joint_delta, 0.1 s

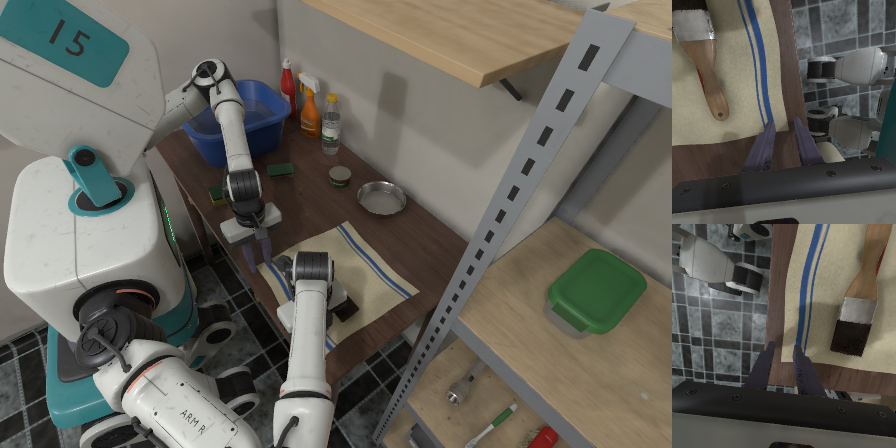R joints 107 66 -102 129 -83 88 -35, 345 -258 33, 0 0 -100, 99 14 0, 32. L joints 113 10 -103 115 -73 73 18, 308 -11 34, 1 -1 -100, -99 -14 -1, 32. Torso joints 195. Base. Camera 205 -567 769, 34 59 -73, 89 -46 5

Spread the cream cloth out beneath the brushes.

R477498489497473481499500 L485495483504476484509500 B500500500
